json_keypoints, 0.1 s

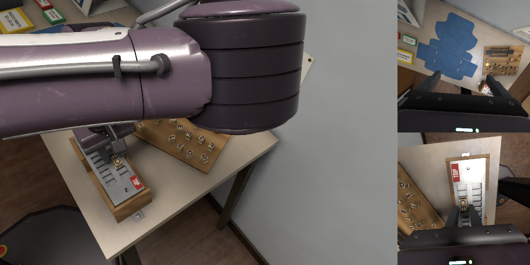R 307 -167 91, 0 0 -100, -98 21 0, 25. L 571 153 396, 0 0 -100, 9 -100 0, 110. Base. Camera 145 -501 635, 51 34 -79, 64 -76 8
{"right": {"points": [306.9, -166.3, 211.4, 329.0, -171.3, 91.4, 285.1, -161.8, 91.3]}, "left": {"points": [571.7, 152.8, 515.6, 577.0, 88.3, 395.4, 565.4, 217.8, 395.8]}, "base": [0.0, 0.0, 0.000]}

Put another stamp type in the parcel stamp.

{"right": {"points": [312.3, -166.0, 226.6, 334.4, -171.2, 106.6, 290.6, -161.1, 106.6]}, "left": {"points": [571.6, 152.8, 515.6, 576.9, 88.4, 395.4, 565.3, 217.9, 395.8]}, "base": [0.1, 0.0, 0.000]}
